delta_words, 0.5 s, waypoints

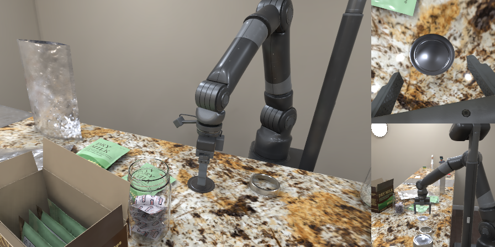R 78 401 594, 0 100 0, 19 0 98, 100. Camera 453, 2 40 92, 100 -6 0

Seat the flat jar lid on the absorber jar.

R left 4 down 41 tipaway 0 close 40
